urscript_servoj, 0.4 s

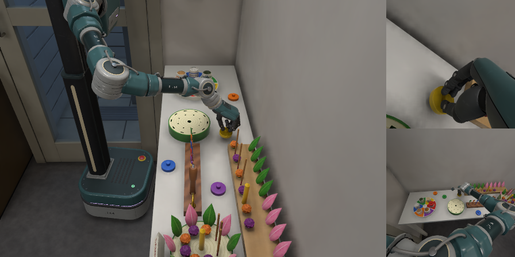R joints 60 57 -82 88 51 -41 38, 607 -271 54, 0 0 -100, 99 13 0, 8, tips 15 33 124, 24 54 125, 7 59 125, -10 40 65, -21 39 59. Torso joints 748. Base. Camera 560 -1229 841, -7 76 -64, 99 10 2
servoj([1.0544, 1.0022, -1.4314, 1.5432, 0.8872, -0.7113, 0.6707])
rq_move(233)
set_thumb([0.015, 0.033, 0.124])
set_index([0.024, 0.054, 0.125])
set_middle([0.007, 0.059, 0.125])
set_ring([-0.010, 0.040, 0.065])
set_little([-0.021, 0.039, 0.059])
set_torso([0.748])
set_base([0.000, 0.000, 0.0000])

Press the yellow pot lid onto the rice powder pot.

servoj([1.1139, 1.0263, -1.4462, 1.5847, 0.9296, -0.7551, 0.6610])
rq_move(255)
set_thumb([0.016, 0.042, 0.122])
set_index([0.023, 0.050, 0.124])
set_middle([0.006, 0.055, 0.124])
set_ring([-0.010, 0.040, 0.061])
set_little([-0.021, 0.039, 0.055])
